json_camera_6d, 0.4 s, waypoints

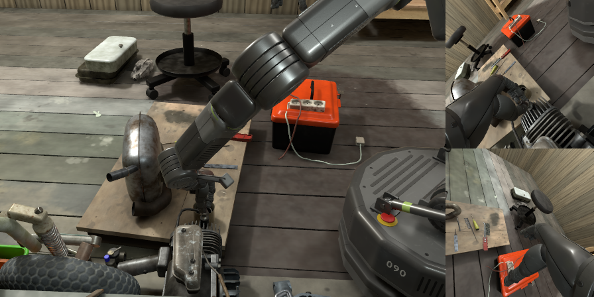R 197 -414 1215, 0 82 58, -65 -44 62, 96, tips 15 -12 123, 21 106 124, 4 106 125, -13 107 122, -28 104 102. L -48 144 1035, 0 82 57, -30 55 -78, 6, tips 16 -36 125, 24 -56 125, 6 -57 126, -10 -43 56, -22 -42 51. Camera 965, 0 -82 -58
{"right": {"position": [0.197, -0.414, 1.215], "rotation": [-0.757, 0.377, -0.533, -0.653, -0.436, 0.619], "gripper": 0.096, "thumb": [0.015, -0.012, 0.123], "index": [0.021, 0.106, 0.124], "middle": [0.004, 0.106, 0.125], "ring": [-0.013, 0.107, 0.122], "little": [-0.028, 0.104, 0.102]}, "left": {"position": [-0.048, 0.144, 1.035], "rotation": [0.954, 0.174, -0.245, -0.300, 0.547, -0.781], "gripper": 0.006, "thumb": [0.016, -0.036, 0.125], "index": [0.024, -0.056, 0.125], "middle": [0.006, -0.057, 0.126], "ring": [-0.010, -0.043, 0.056], "little": [-0.022, -0.042, 0.051]}}

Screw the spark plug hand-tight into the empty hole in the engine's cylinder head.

{"right": {"position": [0.197, -0.414, 1.215], "rotation": [-0.757, 0.377, -0.534, -0.654, -0.436, 0.618], "gripper": 0.096, "thumb": [0.015, -0.012, 0.123], "index": [0.021, 0.106, 0.124], "middle": [0.004, 0.106, 0.125], "ring": [-0.013, 0.107, 0.122], "little": [-0.028, 0.104, 0.102]}, "left": {"position": [-0.048, 0.142, 1.036], "rotation": [0.895, -0.256, 0.366, 0.447, 0.520, -0.728], "gripper": 0.013, "thumb": [0.016, -0.033, 0.124], "index": [0.024, -0.059, 0.125], "middle": [0.006, -0.060, 0.126], "ring": [-0.010, -0.043, 0.056], "little": [-0.022, -0.042, 0.051]}}
